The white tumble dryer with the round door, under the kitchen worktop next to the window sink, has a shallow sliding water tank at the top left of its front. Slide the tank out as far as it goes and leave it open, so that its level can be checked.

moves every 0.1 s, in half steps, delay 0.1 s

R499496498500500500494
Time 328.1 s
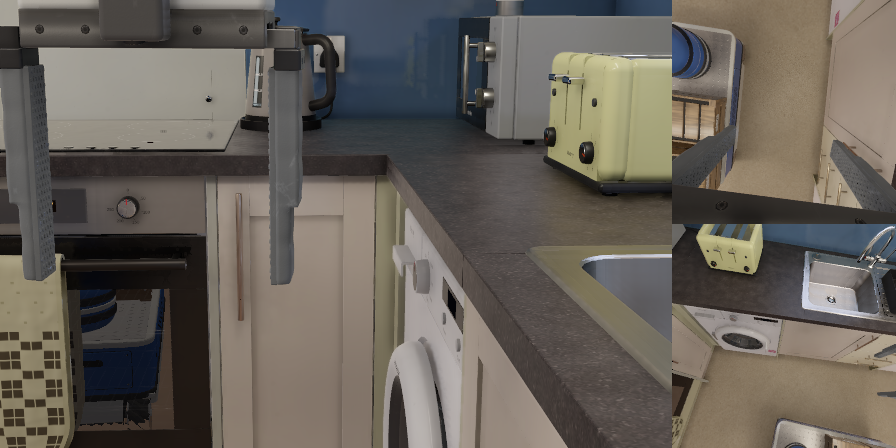C512 R474536379501600499600499496128

R500500512501500497500
R502508533501500493488
R503514560501500486500
R504520582500498479494
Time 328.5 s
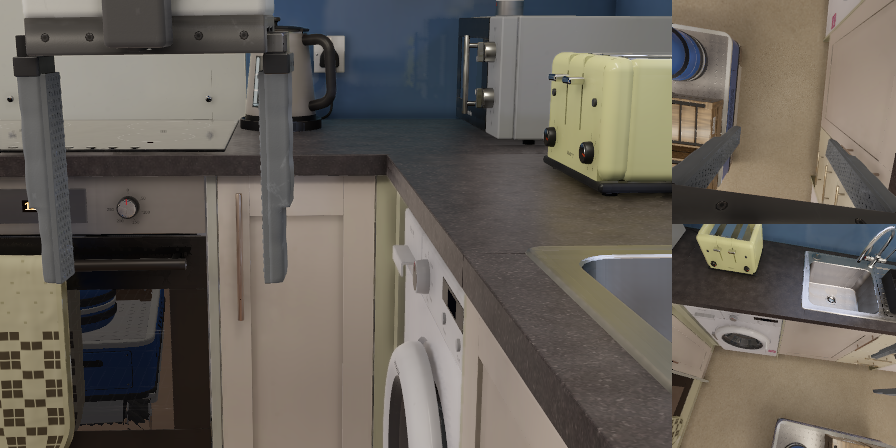C512 R475537385505600499600495496116

R506524597501498477500
R508528605502498474494
R510528609502500474500
R510526609502500474494
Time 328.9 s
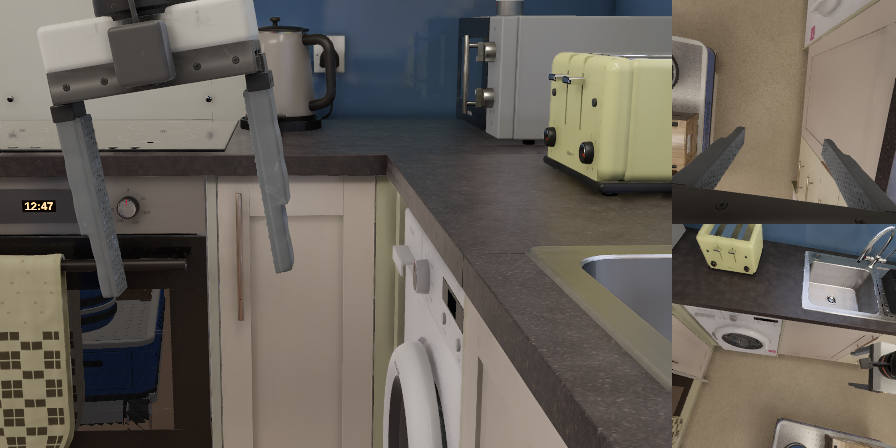C512 R477543406522598499598478497104

R511526611502498474500
R511528611503498473494
R511526611503498473500
R511526611503498473494
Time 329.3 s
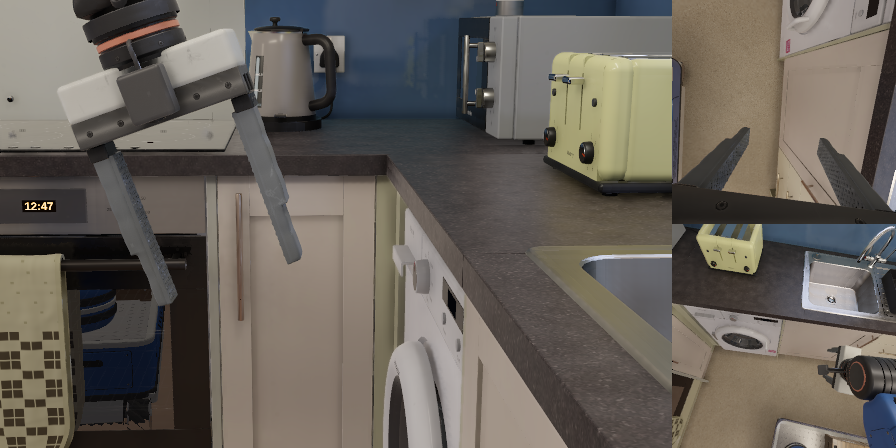C512 R480548425536593499593464497092

R511526611503498473500
R512526610502498474494
R514526609502498474500
R514524609501498472494
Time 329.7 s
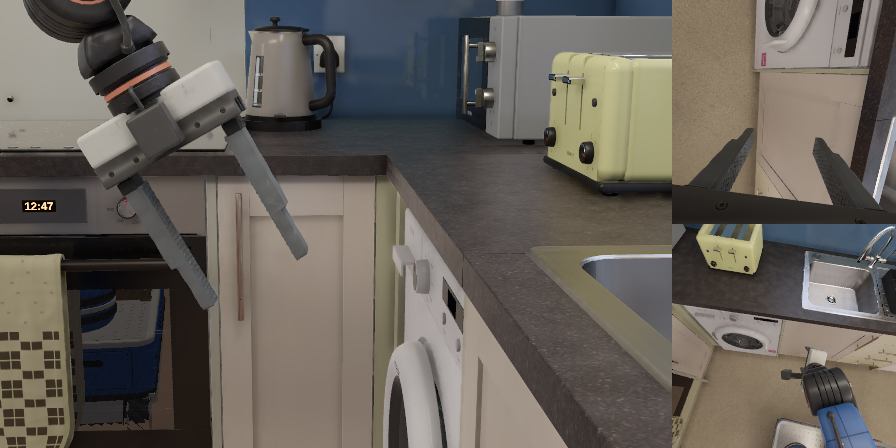C512 R483555450554584499584446499080

R514524609502498471500
R515524610503498473494
R516522612503498473500
R516522612502498474494
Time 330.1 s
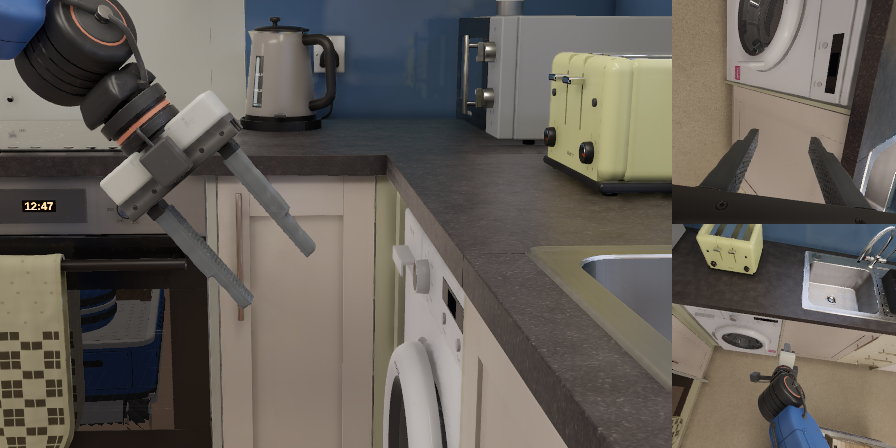C512 R486560469567574500574433499068

R516522612501496472500
R518522611502496471500
R516520612503496473500
R518520611503498473500
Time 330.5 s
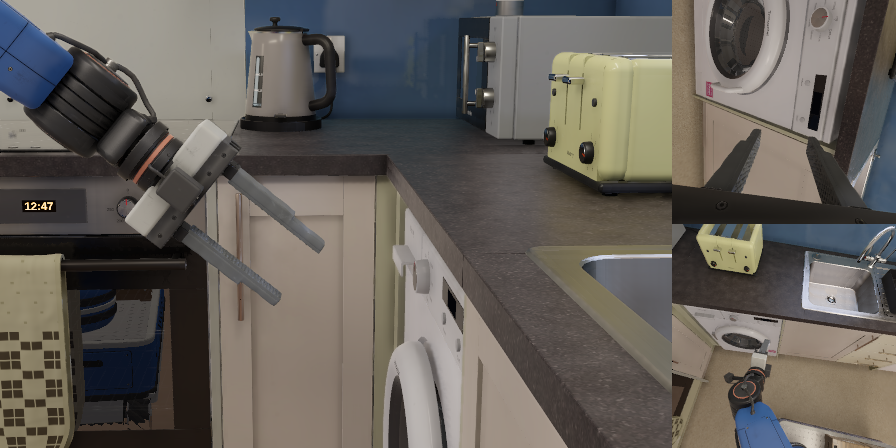C512 R490566495580560502560420500062

R518520611503498473500
R518520611503498473497
R518518611502498474497
R518520608501498472497
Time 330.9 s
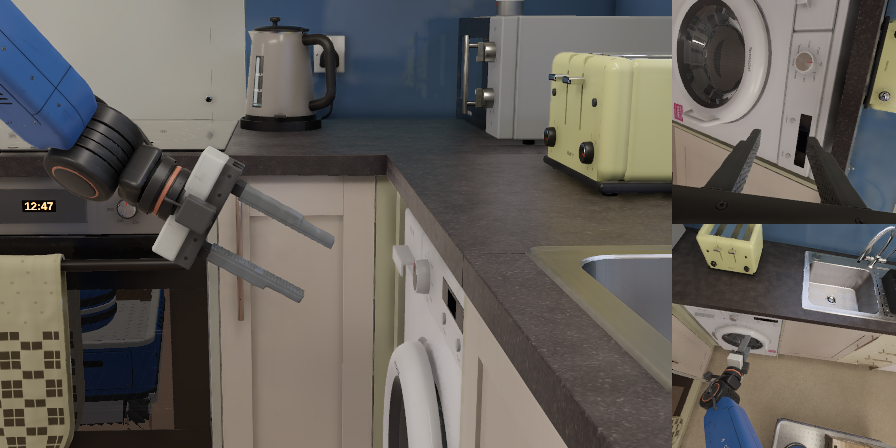C512 R493571514588547502547412500062

R521520609501496472500
R520522608502496474500
R523520608502498474500
R523522608502498474500
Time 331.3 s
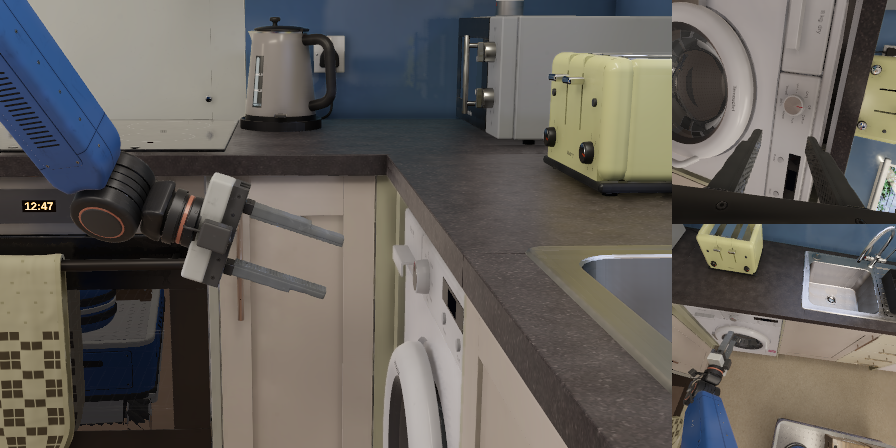C512 R498576536595531504531405500059

R526522606501498472500
R528520605501498472500
R530520600502498474500
R529518591503498476500
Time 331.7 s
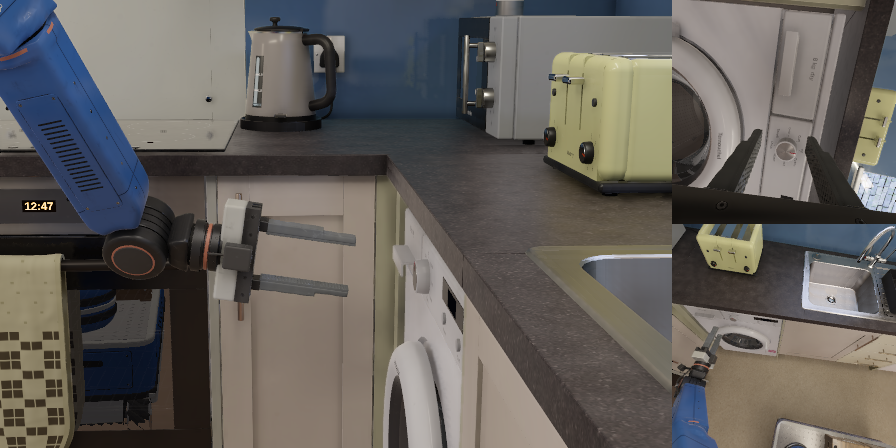C512 R505582560599511504511401500059

R528514571500498479500
R523510554500498484500
R513502532
R505498513
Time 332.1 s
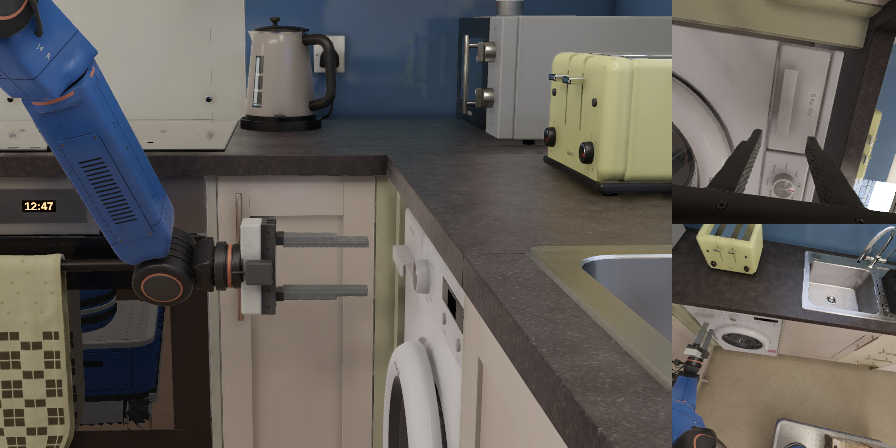C512 R510585572600501505501400500059

R499492503501498497500
hold
hold
hold
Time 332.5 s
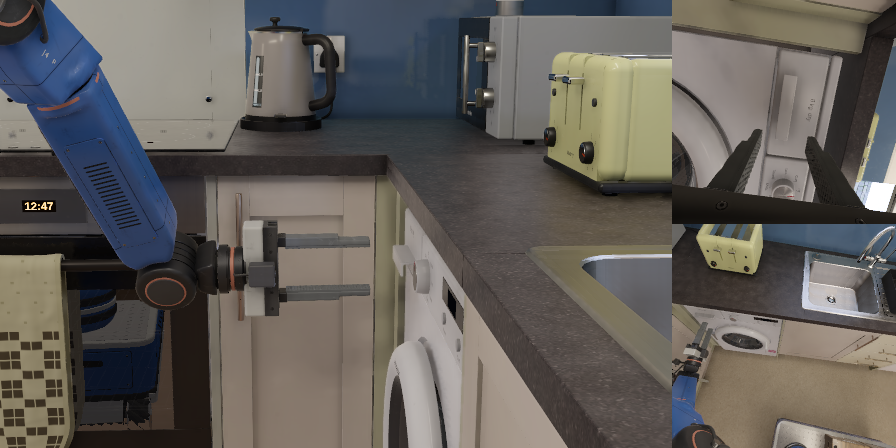C512 R510585573600499506499400500059

hold
R499494498
R498490496
hold
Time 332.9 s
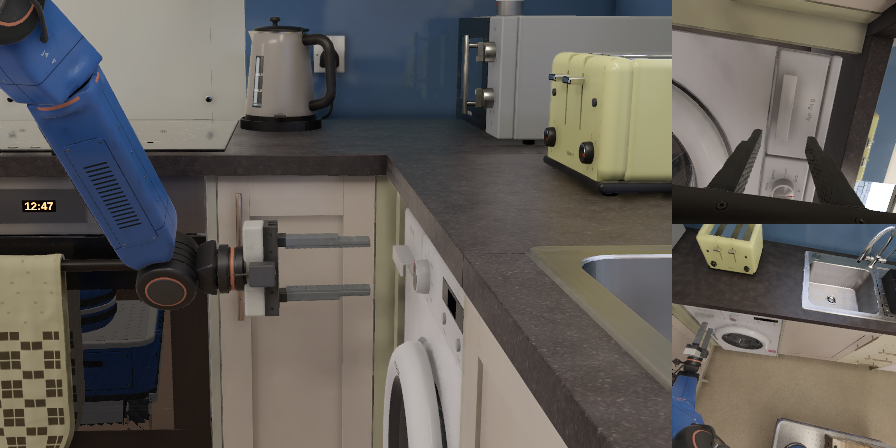C512 R510585572600500506500400500059

hold
hold
R504496498
R516496500
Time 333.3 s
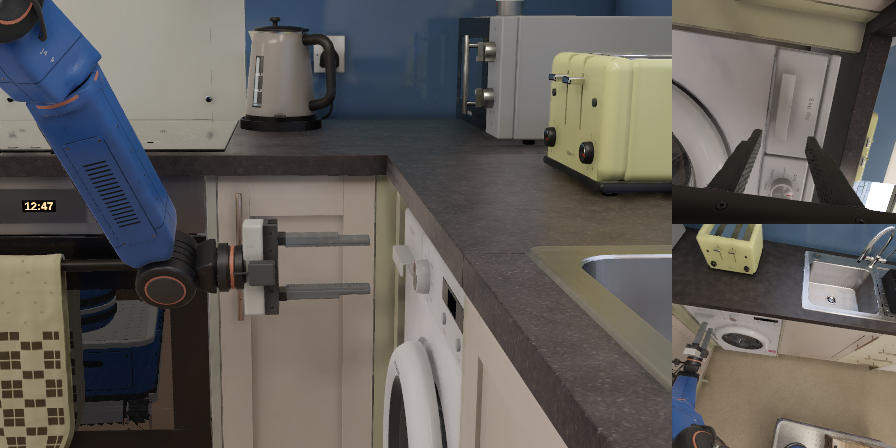C512 R510585572600500506500400500059

R533498502
R548498504
R550500504
R543498504
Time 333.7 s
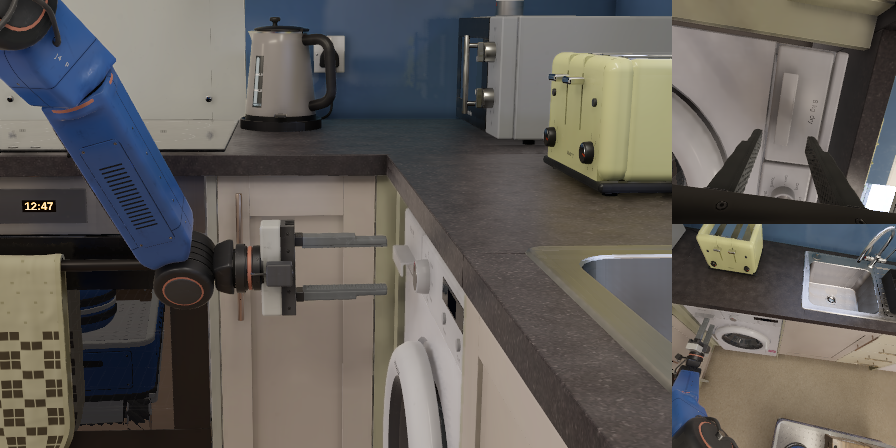C512 R518585573600500505500400500059

R535496501500500500460
R522492499500500500460
R512494500500498500460
hold
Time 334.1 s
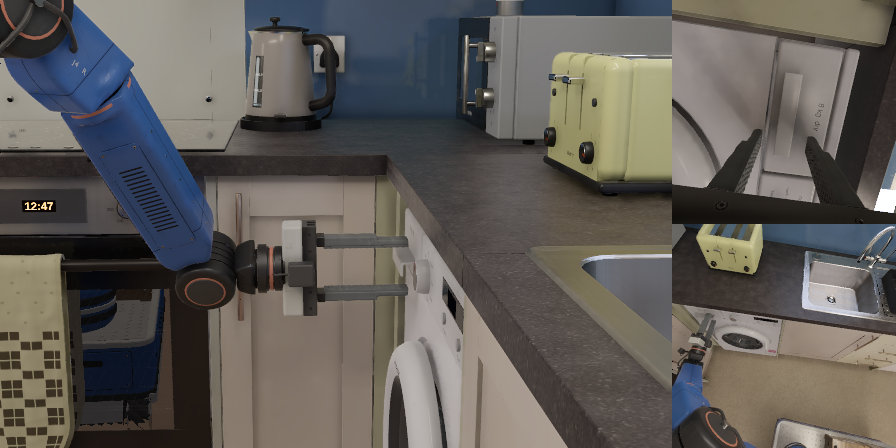C512 R524585573600500506500400500054

R501496497500500500460
R499494498500500500477
hold
hold
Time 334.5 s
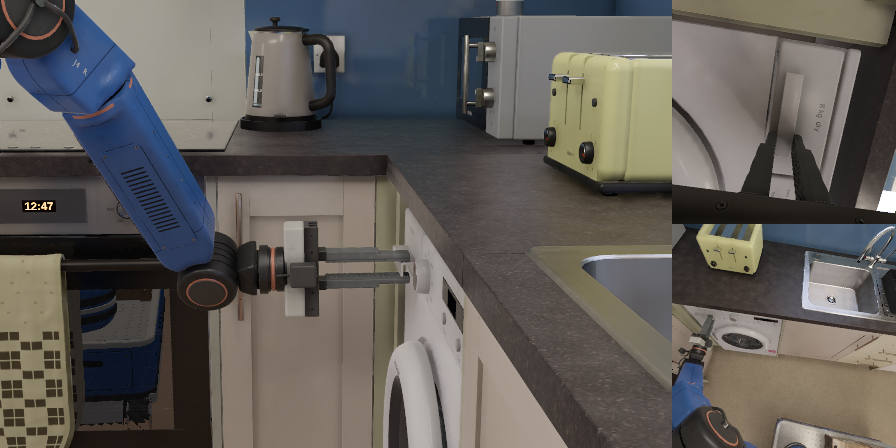C512 R524586573600500506500400500020

hold
R496492497
R489492497
R477492496
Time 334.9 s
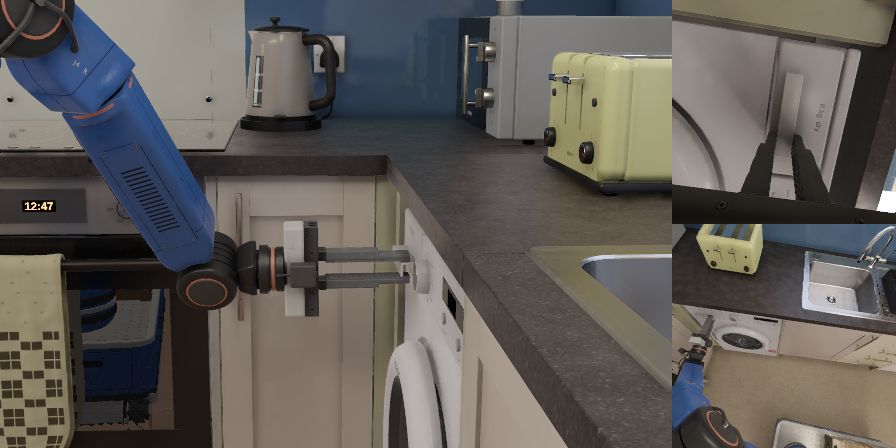C512 R523586573600500506500400500021

R461492496
R444492494
R428494494
R418494492
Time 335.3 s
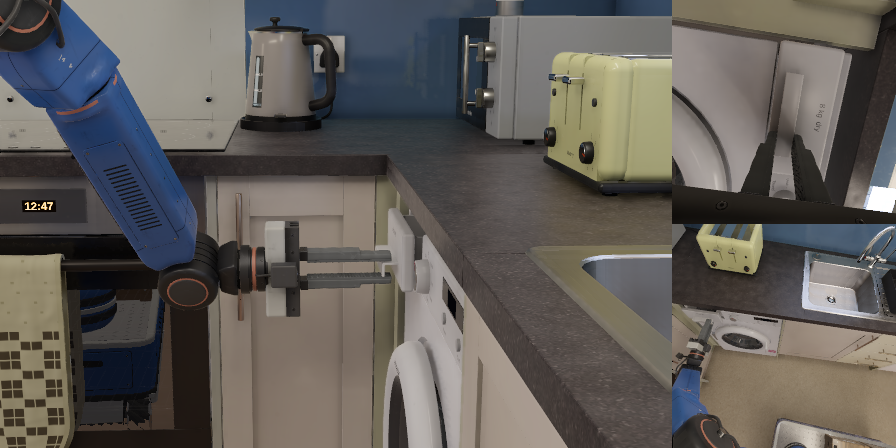C512 R514586573600500506500400500021

R414494493
R414494493
R416494492
R420494491
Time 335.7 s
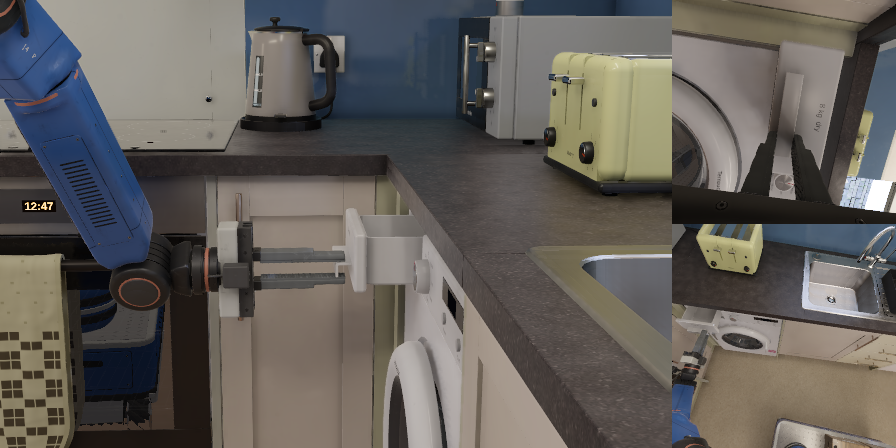C512 R497586572600500506500400500021

R430494493
R440494494
R453494494
R463494495
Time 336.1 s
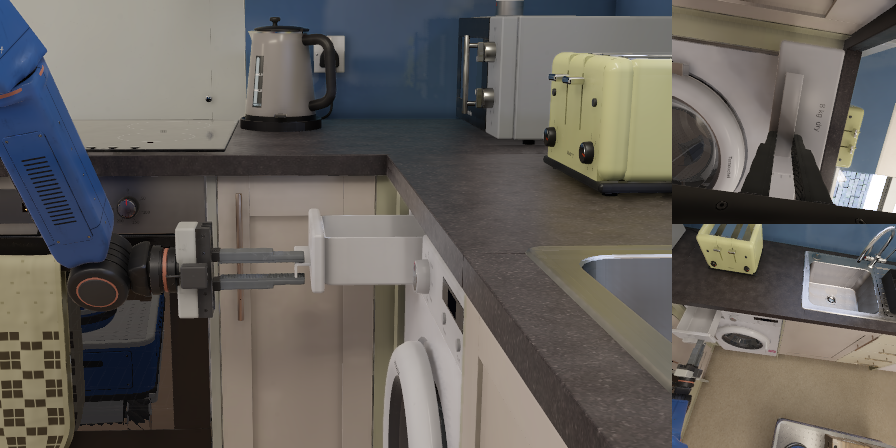C512 R484585571600500506500400500021

R473494497
R480494497
R485494497
R489494497
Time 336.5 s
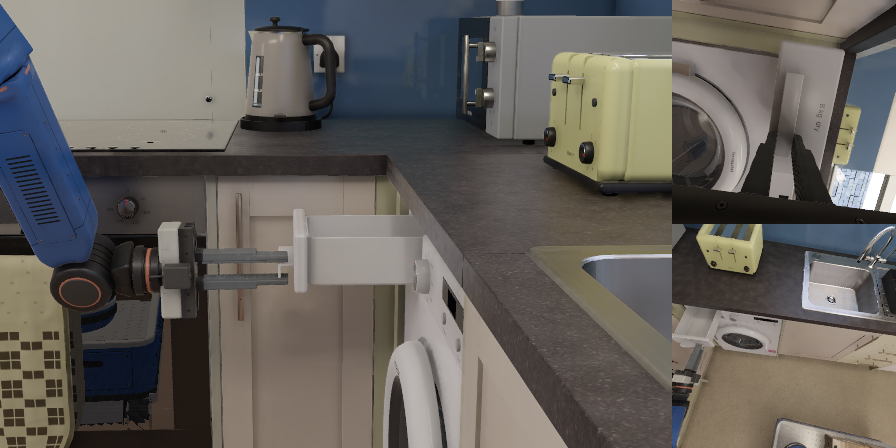C512 R480585571600500506500400500021

hold
R492494498
hold
hold
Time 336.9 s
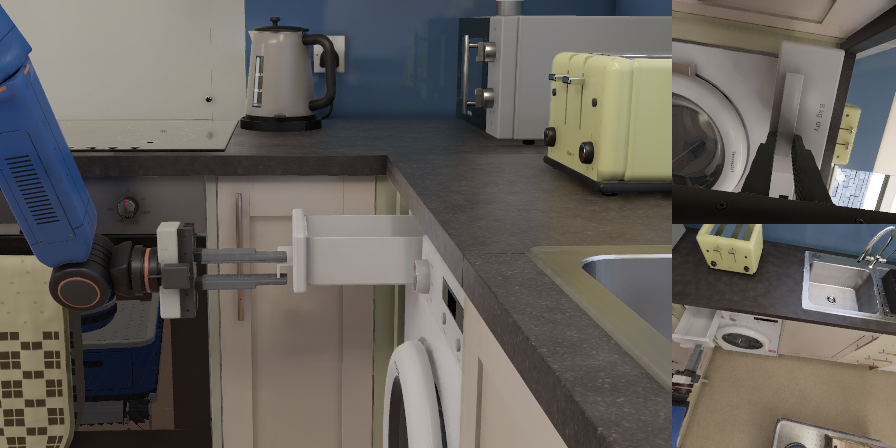C512 R480585571600500506500400500021

R489494497500500500539
hold
R487494498
R487494498
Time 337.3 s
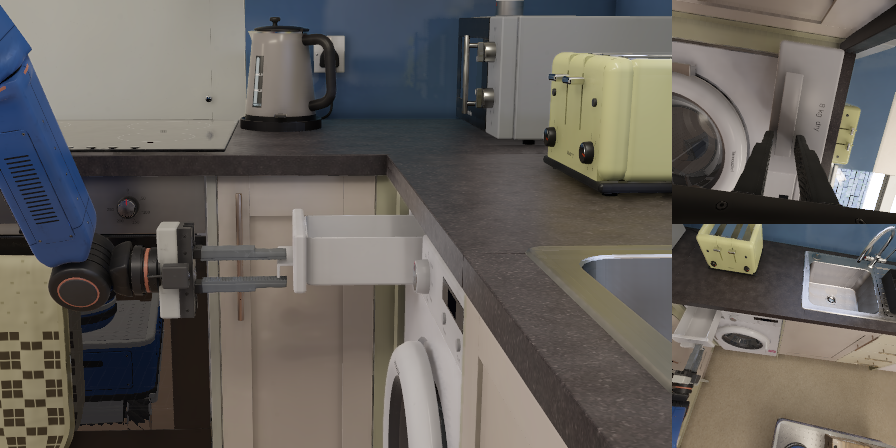C512 R479585571600500506500400500059

R495496498
R495496498
R486496499
R474496498
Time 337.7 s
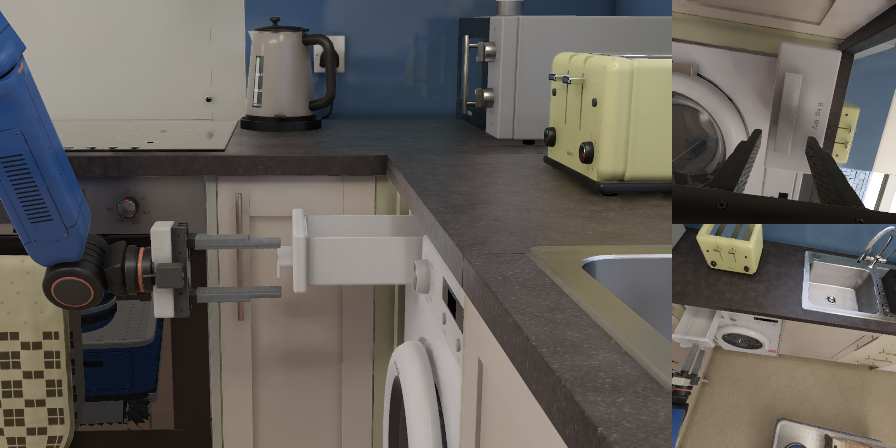C512 R478585570600500506500400500060

R457496496
R443496492
R437494493
R440496494
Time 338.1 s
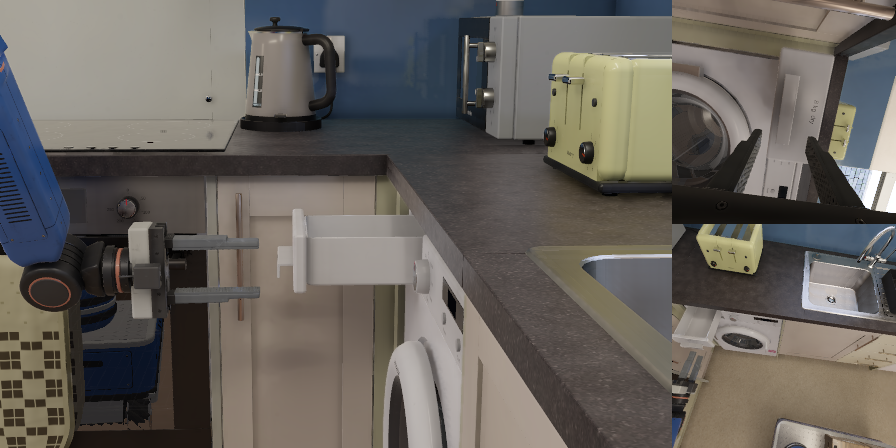C512 R468585570600500506500400500060

R452496496
R469496497
R485496497
hold
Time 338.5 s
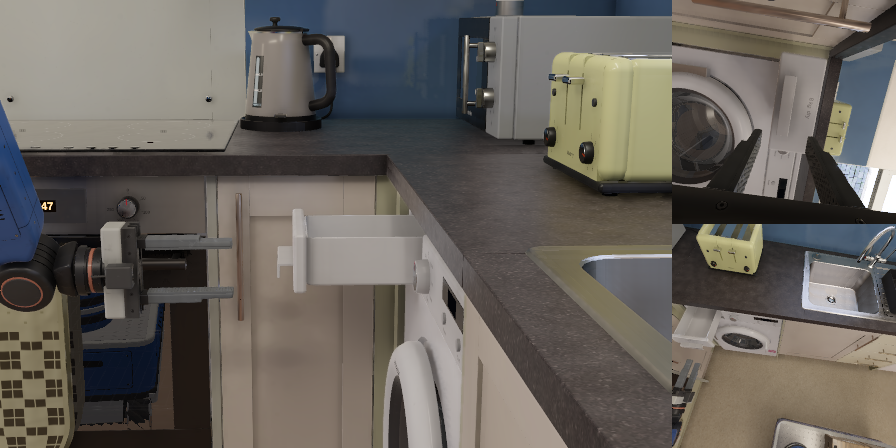C512 R461585569600500506500400500060

hold
hold
hold
hold
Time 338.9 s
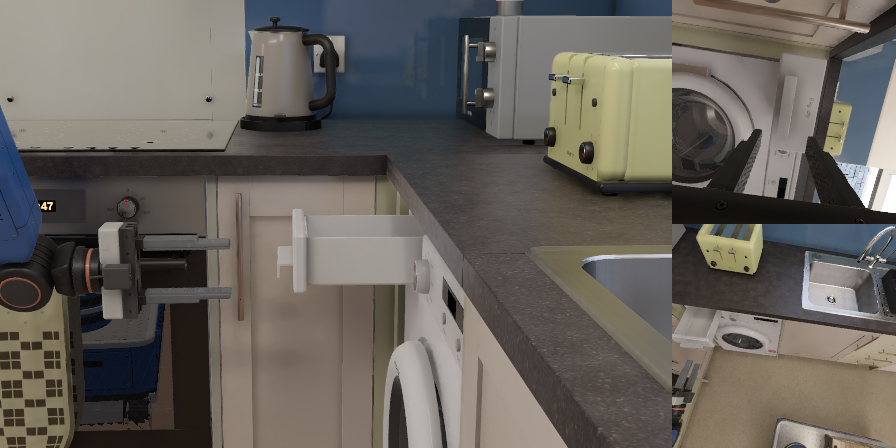C512 R461585569600500506500400500060

hold
hold
hold
hold
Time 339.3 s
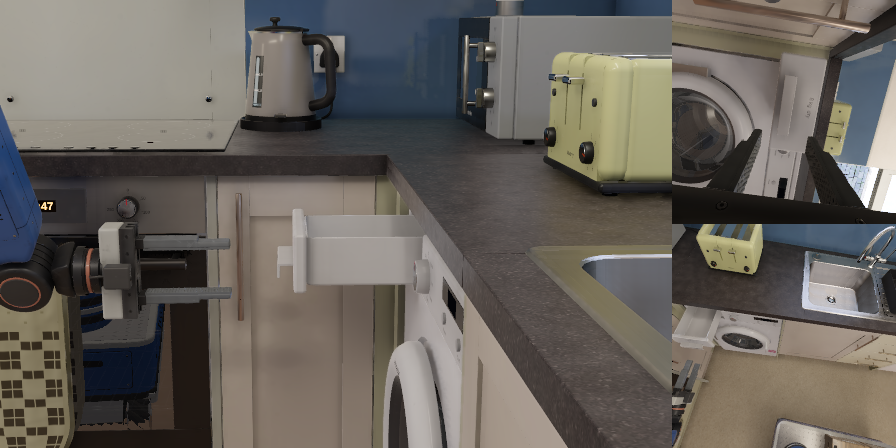C512 R461585569600500506500400500060

hold
hold
hold
hold
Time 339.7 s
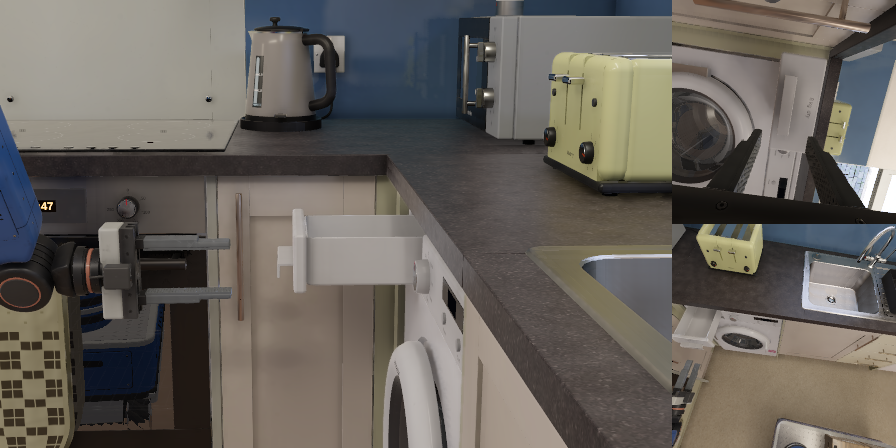C512 R461585569600500506500400500060

hold
hold
hold
hold
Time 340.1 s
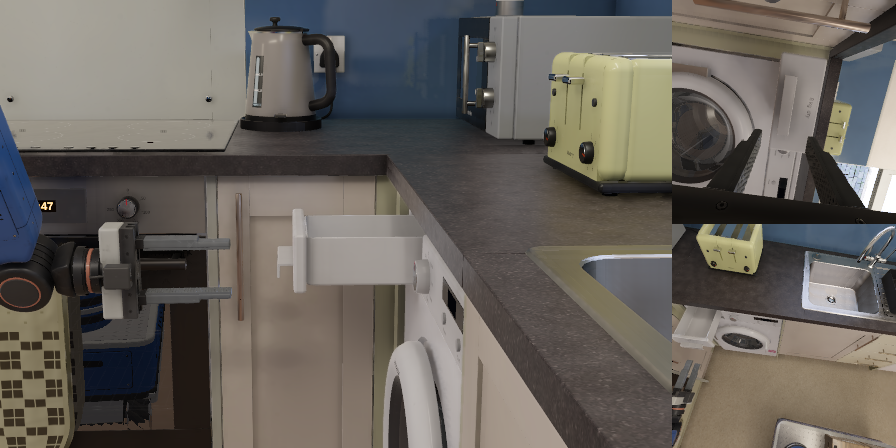C512 R461585569600500506500400500060

done
